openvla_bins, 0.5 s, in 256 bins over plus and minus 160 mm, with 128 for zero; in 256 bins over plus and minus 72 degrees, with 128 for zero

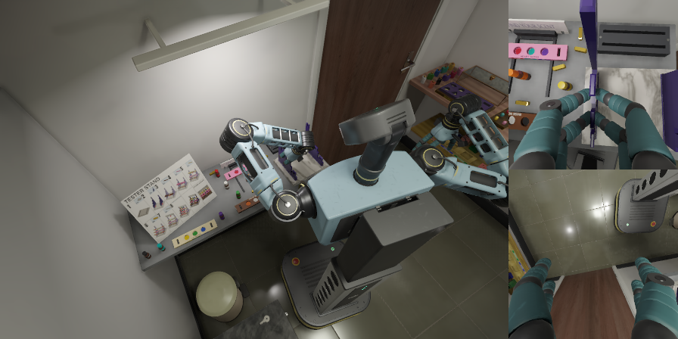R 723 -85 1038, 7 58 81, -96 27 -10, 112, tips 19 -66 131, 19 66 131, -19 66 131, -19 -66 131. L 156 -52 1206, -20 26 94, 85 -44 30, 0, tips 19 8 130, 19 -8 130, -19 -5 129, -19 4 128. Base. Camera 1061, -8 -58 -81

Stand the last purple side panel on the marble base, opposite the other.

128 128 128 128 128 128 255 128 128 128 128 128 128 128 128 128 128 128 128 128 128 127 128 128 128 39 128 155 140 128 93 147 128 94 146 128 162 146 128 128 128
